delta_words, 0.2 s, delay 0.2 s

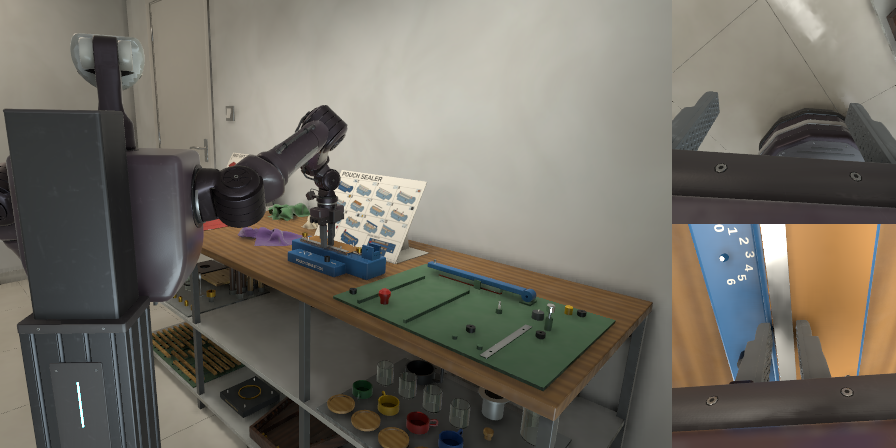R -21 399 1394, 2 100 1, 70 -2 72, 21. L -631 589 1338, 0 100 0, 100 0 6, 110. Base. Camera 1237, 0 23 97, 100 -2 0

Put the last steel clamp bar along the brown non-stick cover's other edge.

R right 1 up 5 open 10 L right 0 tipaway 0 B500500500
